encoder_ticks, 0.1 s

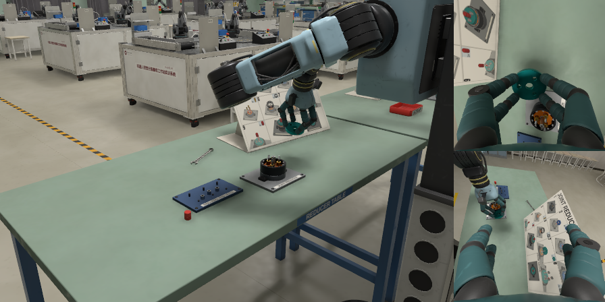R joints 1 65 17 126 -69 73 -141, 418 -215 346, 30 76 -58, 95 -22 21, 112, tips 19 -66 131, 19 66 131, -19 66 131, -19 -66 131. L joints 60 36 -84 131 48 -86 91, 348 29 134, 25 -19 -95, -97 -1 -26, 32, tips 19 24 130, 19 -24 130, -19 -25 130, -19 24 130. Torso joints 773. Base. Camera -366 1014 525, 67 -64 -37, -70 -72 -1
2058,2791,2243,3477,1265,2883,446,112,19,-66,131,19,66,131,-19,66,131,-19,-66,131,2726,2461,1089,3541,2594,1074,3083,32,19,24,130,19,-24,130,-19,-25,130,-19,24,130,773,0,0,2048

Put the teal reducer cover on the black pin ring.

2054,2788,2248,3473,1266,2887,441,112,19,-66,131,19,66,131,-19,66,131,-19,-66,131,2727,2455,1088,3538,2594,1071,3085,17,18,11,126,19,-3,123,-19,-2,122,-19,3,123,773,-9,53,2048
